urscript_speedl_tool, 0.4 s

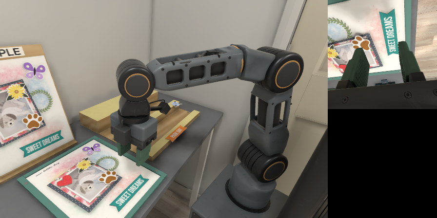R -50 311 362, 0 100 0, 85 0 -53, 46. Base. Camera 416, 4 45 89, 100 -8 0

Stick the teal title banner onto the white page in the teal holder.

speedl(in_tool([0.172, -0.100, -0.061, 0.00, -0.01, 0.00]), a=5)
rq_move(0)
set_base([0.000, 0.000, 0.000])
